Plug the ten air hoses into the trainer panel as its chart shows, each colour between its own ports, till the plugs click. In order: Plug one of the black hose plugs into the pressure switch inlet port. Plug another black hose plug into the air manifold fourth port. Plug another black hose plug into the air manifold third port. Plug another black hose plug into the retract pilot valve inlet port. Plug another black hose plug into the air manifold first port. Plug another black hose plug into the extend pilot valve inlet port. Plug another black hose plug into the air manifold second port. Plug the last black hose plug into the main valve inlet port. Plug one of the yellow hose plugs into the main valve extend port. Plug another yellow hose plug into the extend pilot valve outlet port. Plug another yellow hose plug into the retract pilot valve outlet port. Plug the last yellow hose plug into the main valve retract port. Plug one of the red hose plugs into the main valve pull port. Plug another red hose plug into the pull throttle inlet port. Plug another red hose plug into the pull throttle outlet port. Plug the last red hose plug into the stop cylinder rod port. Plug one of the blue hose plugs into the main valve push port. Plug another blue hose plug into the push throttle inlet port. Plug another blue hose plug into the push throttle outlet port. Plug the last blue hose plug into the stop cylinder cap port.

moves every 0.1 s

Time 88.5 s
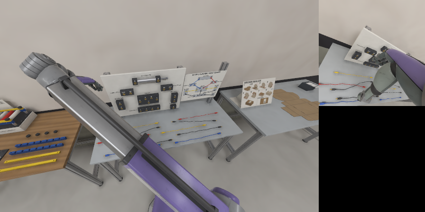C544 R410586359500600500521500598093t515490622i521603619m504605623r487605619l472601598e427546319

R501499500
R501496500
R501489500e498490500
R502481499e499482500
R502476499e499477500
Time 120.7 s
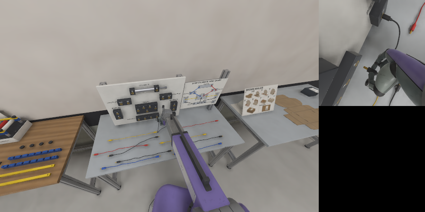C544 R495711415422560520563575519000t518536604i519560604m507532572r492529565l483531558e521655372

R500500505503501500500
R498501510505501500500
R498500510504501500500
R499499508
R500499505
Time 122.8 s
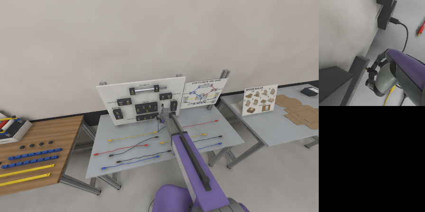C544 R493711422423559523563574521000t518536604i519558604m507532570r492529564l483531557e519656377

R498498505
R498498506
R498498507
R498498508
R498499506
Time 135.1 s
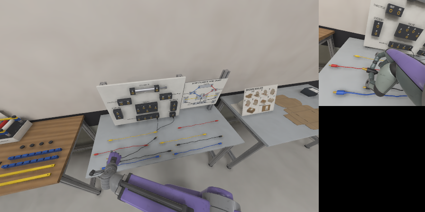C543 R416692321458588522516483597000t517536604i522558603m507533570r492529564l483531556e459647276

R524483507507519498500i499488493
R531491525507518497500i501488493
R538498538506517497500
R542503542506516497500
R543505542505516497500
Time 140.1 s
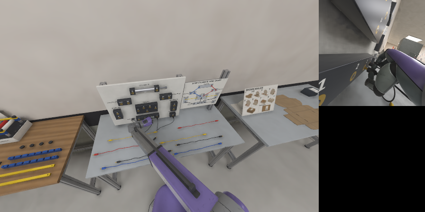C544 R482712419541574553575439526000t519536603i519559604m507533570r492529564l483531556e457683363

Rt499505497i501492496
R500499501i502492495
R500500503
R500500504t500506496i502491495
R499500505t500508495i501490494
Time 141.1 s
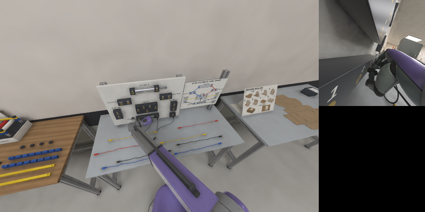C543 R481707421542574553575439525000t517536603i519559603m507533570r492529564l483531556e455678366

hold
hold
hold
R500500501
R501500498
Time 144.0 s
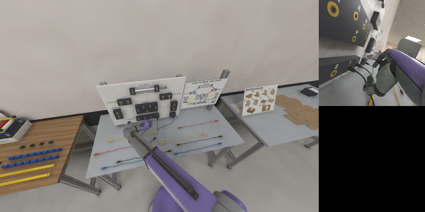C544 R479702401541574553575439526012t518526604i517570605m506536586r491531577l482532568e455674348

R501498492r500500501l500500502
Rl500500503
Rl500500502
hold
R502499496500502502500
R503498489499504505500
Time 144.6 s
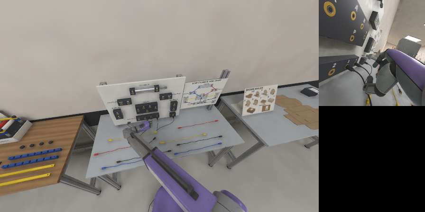C544 R479702400541574553576440525012t518526604i517570605m506536586r491532578l482532570e455674346

R506498482499507508500
R508501477498510511500
R510506474499512513500
R510509473499513514500
R510511474500513514500
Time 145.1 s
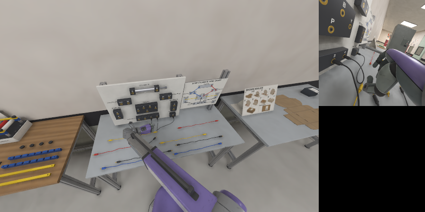C544 R482704389535582546589455513012t518526604i517570605m506536586r491532578l482532570e458668342

R511513475500513514500
R511515476500513514500
R511516477501513514500
R509519479502513514500
R508522482503513514500
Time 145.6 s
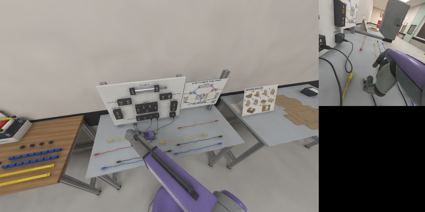C544 R486711379525588541597475494012t518526604i517570605m506536586r491532578l482532570e464667338

R507524487503513513500
R505525492503512512500
R503523496503510511500
R501519498503508509500
R501512499502506506500
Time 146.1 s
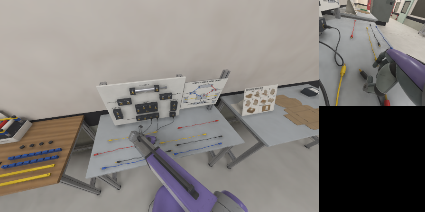C544 R488723374515589543596496474012t518526604i517570605m506536586r491532578l482532570e469672339

R501505500
hold
hold
R503504508500507500500
R505509515500513501500
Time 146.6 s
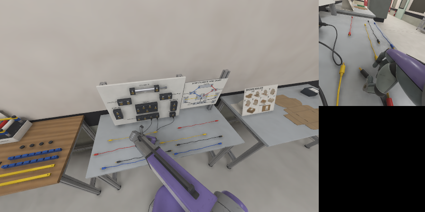C544 R488726375515589543595500468012t518526604i517570605m506536586r491532578l482532570e469673341

R504513515500511501500
R503513508
R502511502
R501508500500500500500
R501505499
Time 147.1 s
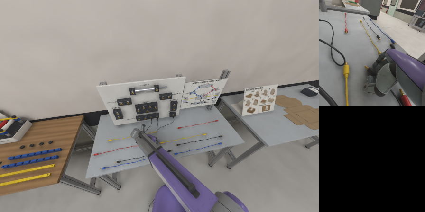C544 R490732379518589541591500459012t518526604i517570605m506536586r491532578l482532570e468679348

R500503499
hold
R500502500
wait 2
Rt500503500i500498501
Rt500505500i500496501
hold
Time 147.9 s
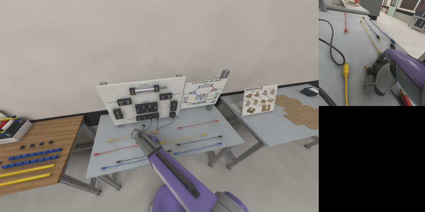C543 R488728378519589541591500458009t518528604i518568604m506536586r491532578l482532570e467674348

Ri500496500
Ri500496500
Rt499502500i500496500
Rt499502500i500496500
Rt499503500i500496500
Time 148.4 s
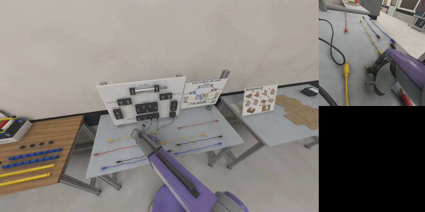C544 R489733379518589541591500459002t518532604i518561604m506536586r491532578l482532570e468679349

Rt500503500i501496499
Rt500501499i501498499
Rt500507497i501493496m500499497r500499496l501500497
Rt501512494i502489493m500498496l502499496
Rt501512494i502488493m500498496r500499496
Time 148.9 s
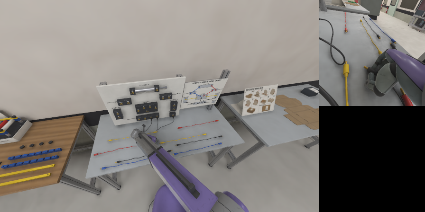C544 R489733379518589541591501458000t518535603i519559603m506535584r491531576l482532568e468679349

Rt501514494i503487492m500498496r500499496l502500496
Rm500498496r500499496l502500496
Ri501487492m500499496r500499496l501499496
Rm501499496r500499496l501499496
Rm501499496r500499496l500499496
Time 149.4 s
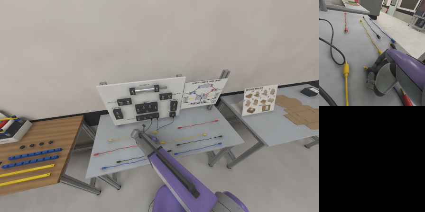C544 R489733379518589541591501459000t518536603i519558603m507533578r492529571l484530561e468679349

R501496499m500499496r500499496
R501491499m500499496r500499496l500500498
R501484500t502511494i503488493m500499496r500500496
R501478500t502507496i502492496m500500496r500500496l500501499
R501474500t501505497i501493497l500501499
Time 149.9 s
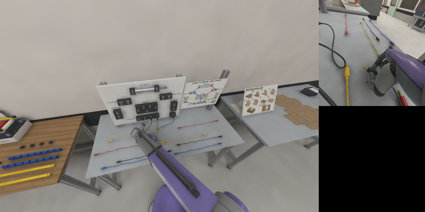C544 R490728379518589541591500459000t518536604i519559604m507532572r492528566l483530557e468675348

R500474500m500501498r500500497
R501482500i501493496
hold
hold
R500500499
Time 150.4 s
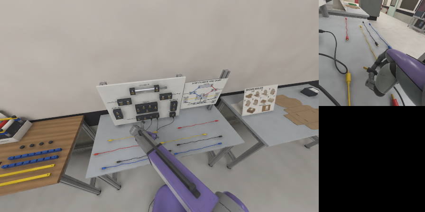C544 R490720379518589541591500459000t518536604i519559605m507532570r492528564l483531556e469669348

hold
hold
hold
hold
R502493501
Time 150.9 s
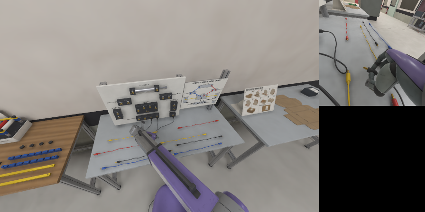C544 R489721379518589541591500459000t518536604i519559605m507532570r492528564l483531556e468669348

R505487503t501504497l501500501
R514481509499496498500
R524480515498492497500t501504498i501494496
R534478522498488496500
R540478527498486495500t501505497i502493496
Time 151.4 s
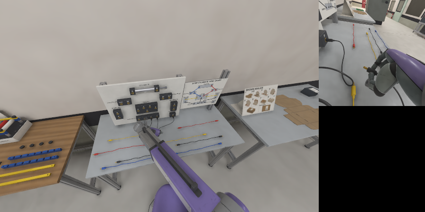C544 R499712386517590541595496469000t518536604i519559604m507532570r492528565l483531556e476662350

R544478529499485493500t501506496i502492495
R545478530499484493500t501507496i502491495
R545478529500484493500t501508495i501490494
R545479530500483493500t501509495i501489494
R545480530500483493500
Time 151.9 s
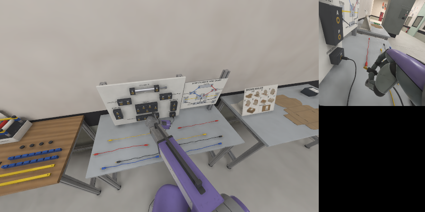C544 R519702399516589543599486493000t518536604i519559604m507532570r492528565l483531556e494656355

R544480532501484493500
R543480534502484493500
R539482535502484493500
R530487535502485493500
R519493534502488494500
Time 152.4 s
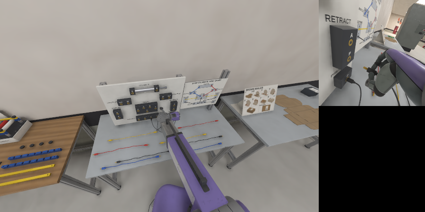C544 R538694418513587547594474521000t518536604i519559604m507532570r492528565l483531556e513653361

R508498530502492496500
R501501523501495498500
R499502512
Rt502508496i502491495
R500499500t501504497i501494496r500500498
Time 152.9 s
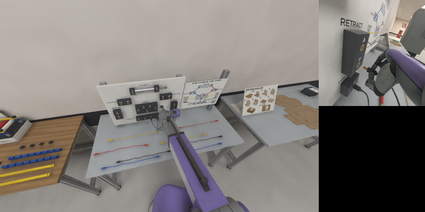C544 R539694426513586549592471527000t518536604i519559604m507532570r492528565l483531556e515654367

Rt501503498i501495497
hold
R501499499
hold
hold
R500498501499497498500
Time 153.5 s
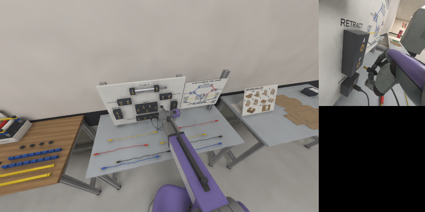C544 R539694426513586549592471527000t519536604i519559604m507532570r492528564l483531556e515654367

R499498504498493495500
R499498506498493495500
R500498506
R500498505
R500499504
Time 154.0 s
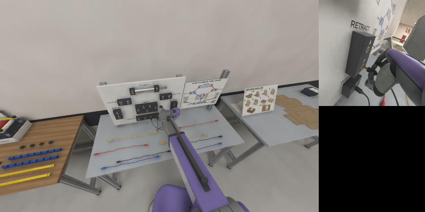C544 R538694429514587548588467534000t519536604i519559604m507532570r492528564l483531556e515654368

R499499503
R500499503
R500499502
R500499502
hold
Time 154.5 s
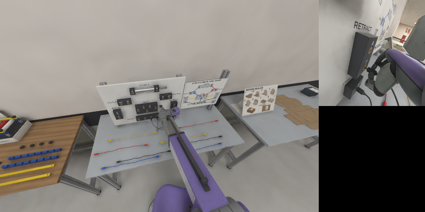C544 R538694430514587548588467534000t518536604i519559604m507532570r492528564l483531556e515655370

hold
R501499500r500501499
hold
Rt500504497i501494496
Rt501506497i502492496
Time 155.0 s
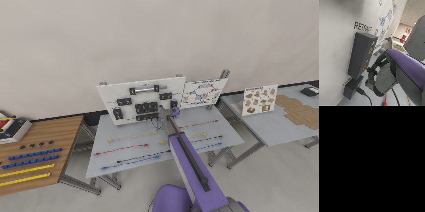C544 R538694430514587548588467534000t518536604i519559604m507532570r492529564l483531556e515655370

Rt501508496i502490495
R500499500t501506497i501492496
R500499501t501508495i501490494
R499499503t501506496i501492495
R499500504t501508495i502491494
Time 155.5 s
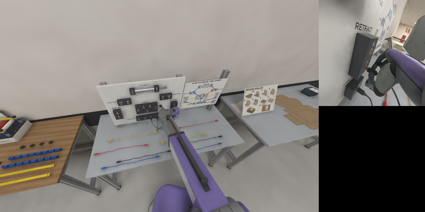C544 R537694431514587548588467534000t518536604i519559604m507532570r492529564l483531556e514655371

R498500505t501510494i502489493
R499500505t502511493i503488492
R498500506t502513493i503486492
R498500507t502514492i503485490
R498500508
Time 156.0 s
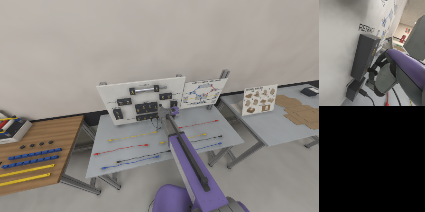C543 R536689433514587548588467533000t517536603i519559604m507532570r492529564l483531556e512650373

R498500507t503514492
R498500505
hold
hold
R499500501
R500499499
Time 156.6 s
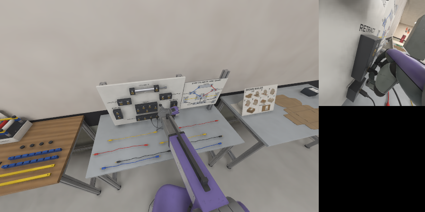C543 R536689433514586548588467533000t518536604i520559603m507532570r492529564l483531556e512650373

R501499497
R501499497
R501499497
hold
hold
R500499499t501508496i501492496
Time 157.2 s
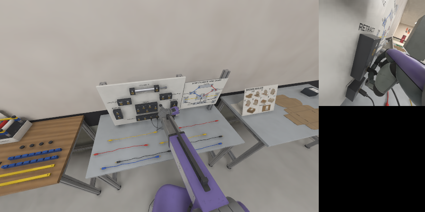C544 R537694432514587548588467534000t519536604i520559604m507532570r492529564l483531556e514655372

R500498500t499500500i500501500r500500499l500500499
Rt500499500r500500499l500500499
R501499501r499500500l500500501
Rt501499500i500500499r500500501l500500501
Rt500498500
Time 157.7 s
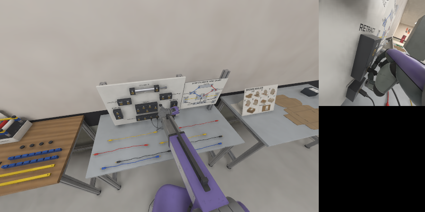C544 R537694433514587548588467534000t519534605i520561604m507532570r492529565l483531556e514655373

R500498499t500495500i500505501m500500501l500500501
R500497499t498492500i498509502m500501508r499501505l500499505
R500494496t499492499m499501511r499501506l500500509
R500491492t499496500m499502511l500500508
R499486486t500499500i499501500m499503508r500501503l500501508
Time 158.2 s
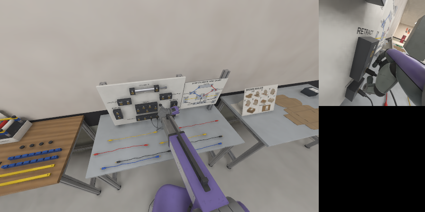C544 R537691431514587548588467534011t517526604i518570606m506534581r492530572l482531564e514653371

R498482481m500503506r500501503
R500480471m500501503r500501503l500502505
R502481464m500501502r500501503l500501502
R503484462r500500502l500501502
R503489467r500500502l500501502
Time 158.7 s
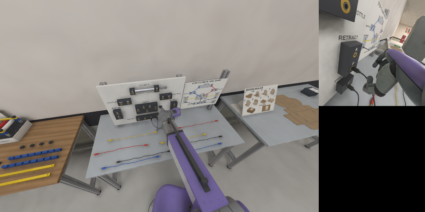C544 R537683417514587548588467534012t518526604i518570605m506536586r492531577l482532569e514646358

R503494479m500500501
hold
hold
R501500500
hold
hold
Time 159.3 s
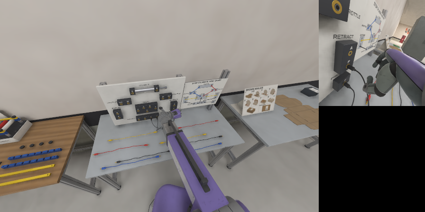C544 R537683413514587548588467534012t518526604i518570605m506536587r492531578l481532570e515644353

hold
R501499499
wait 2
R507499490500505501500
R516500481500510502500
R529504478500515503500
R540509481500518504500
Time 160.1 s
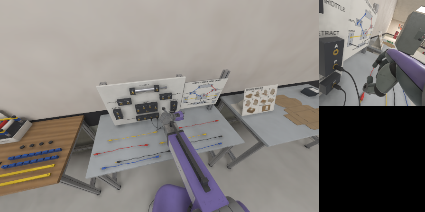C544 R545684407518587546593470521012t518526604i518570605m506536587r492531578l482532570e517644351

R547513484500520504500
R549513486500521504500
R549514487500521504500
R549514487500521504500
R549514488501521504500
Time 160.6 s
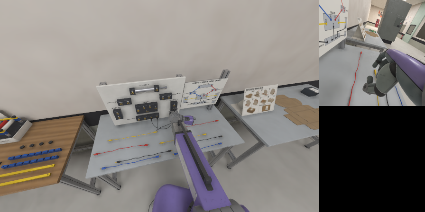C544 R569691400526588539597477488012t518526604i518570605m506536587r492531578l482533570e531648355

R549514488501521504500
R550515488501521504500
R550515488501521503500
R549514489502521503500
R549515489502521503500
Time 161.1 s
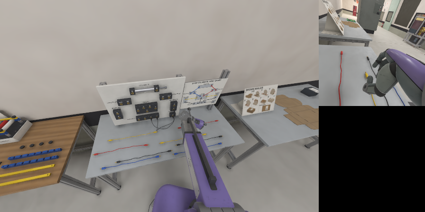C544 R593698394533589531587484454012t518526604i518570605m506536587r492531578l482533570e548653363

R549515488503521503500
R549515488503520503500
R549515488503521502500
R549516489503521502500
R548517489503521502500
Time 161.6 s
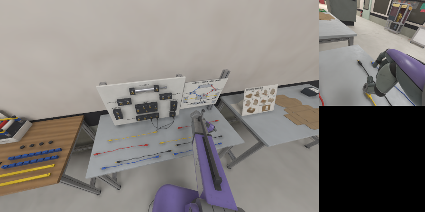C544 R617706389538589524567491426012t518526604i518570605m506536587r492531578l482533570e570658370

R548518489503520502500
R547519489503520502500
R546521489504520502500
R539525490504519501500
R531528492503518500500
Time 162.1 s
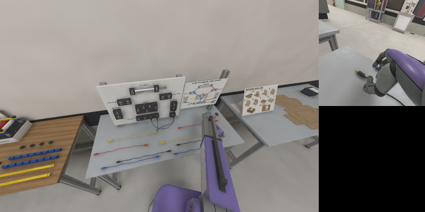C544 R638718383542589516539498408012t518526604i518570605m506536587r492531578l482533570e593666377

R518528496503515500500
R508525498502512500500
R501515499
hold
hold
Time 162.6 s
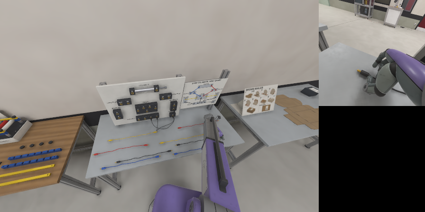C544 R641726383544589512526500403012t518526604i518570605m506536587r492531578l482533570e600675381

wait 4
R500499500
hold
hold
hold
R507503501
R514508502
R514512502
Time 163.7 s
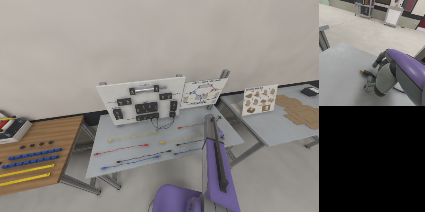C544 R645728384544589512526500404012t518526604i518570605m506536587r492531578l482533570e602676382

R509513501
R503511500
R501508500
R500505500
R500503499
